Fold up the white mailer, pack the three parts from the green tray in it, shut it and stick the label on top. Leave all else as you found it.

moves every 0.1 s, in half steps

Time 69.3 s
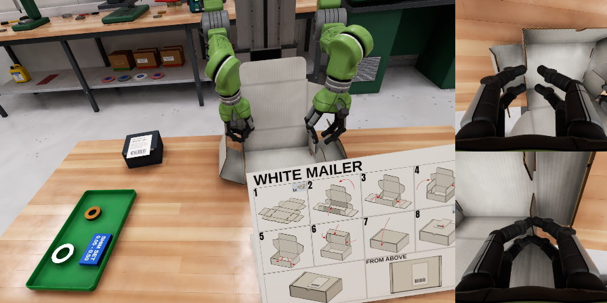C539 R496624423514598516401514503000t518498645i518509647m482506647r482495647e481556489 L553616403485599498401485503015t519516647i518485647m482485647r482514647e573562480

R498524483 L498500500t500495500i500505500m500505500r500494500
R500522494t500505498i500488495m500490496r500511494 Lt500495500i500505500m500505500r500494500
Rt500506497i500487494m500490496r500514493 Lt500495500i500505500m500505500r500494500
Rt500508496i500486493m500489496r500516492 Lt500495500i500505500m500505500
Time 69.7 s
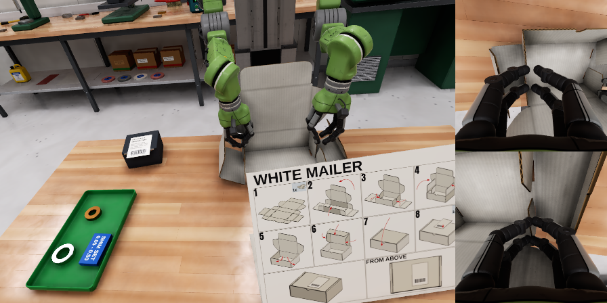C539 R495626419514598517401514503000t519496646i518508647m482503645r482493648e481556486 L552616403486599499401486503004t519510647i518491647m482490647r482507647e573562480

Ri500485493m500488496r500518492 Lt500495500i500505500m500505500
Rt500509496i500484492m500487495r500519491 L501500502t500496499i500505498m500506498r500493498
Rt500510495i500483491m500485494r500520490 L503508503500498500500t499486493i500521489m500522489r500478488
Rt500511495i500481491m500484493r500521489 L505518503t499480489i500528483m500528483r500471482
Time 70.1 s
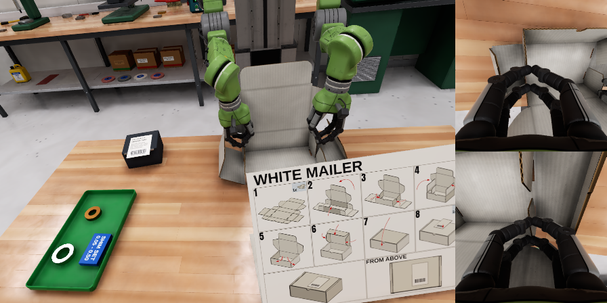C539 R495626420514598517401514503000t519497646i518508647m482503645r482493648e481556486 L553617403486599499401486503000t519506646i518494646m482493647r482505647e573562480

Rt500512494i500480490m500483492r500522488 L507524504500498500500t500488494i500518491m500519491r500481490
Rt500513493i500479489m500482491r500524487 L509524506498496500500t500496498i500507497m500508496r500493496
Rt500514493i500478488m500481491 L505526512t500499499i500503499m500504498r500496498
Rt500514492i500477487m500480490r500526485 L503528519m500504498
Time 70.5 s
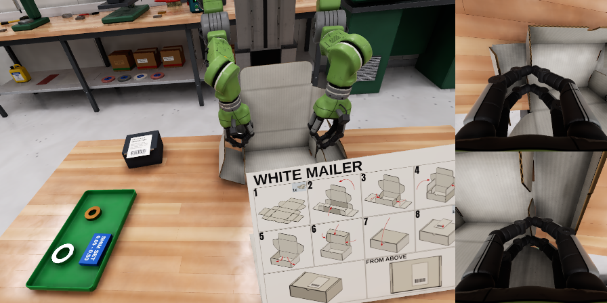C539 R495626420514598517401514503000t519497646i518507647m482503644r482493648e481556486 L554622404486599498401486501000t518507646i518495646m482493647r482505647e574564482

Rt500515492i500476486m500479489r500527484 L502524525i500503498r500496497
Rt500516491i500475485m500478488r500528483 L499518527t500495498i500506497m500508496r500490496
R502512509t500517491i500474485m500477488r500529483 L500522525i500506497
Ri500472484m500476487r500530482 L499528520m500508496
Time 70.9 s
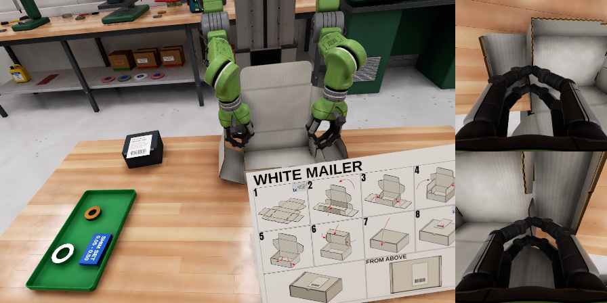C539 R495626420514598516401514503000t519497645i518507647m482503644r482493648e481556486 L554627409486599497401486501000t518506646i518496646m482493646r482505647e574566487

Rt500518490i500471483m500474486r500531481 L500522515i500507497m500509496
Ri500470482m500474485r500532480 Lm500508497r500491496
Rt500519489i500469481m500473484r500533479 Lt500495498
Rt499520488i500468479m500472482r500534477 Lm500509497r500490496
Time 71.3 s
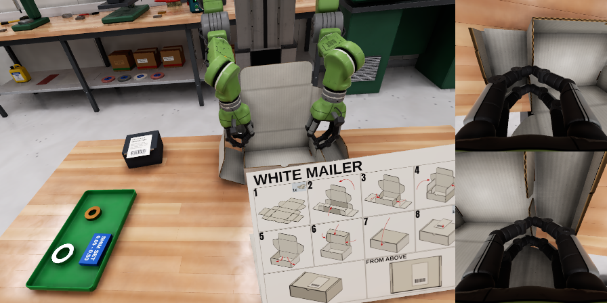C539 R495626420514598516401514503000t519498645i518507647m482502644r482493648e481556486 L554628410486599497401486501000t518506646i518496645m482494646r482503646e574566488

R500508506500500500500r500535477
R497480495494498499500t500511493i500477486m500482489r500525484
R490448483486494497500t500492499i500499496m500504499r500501495
R478428482481496493500t500481501i500517500m500523502r500482499
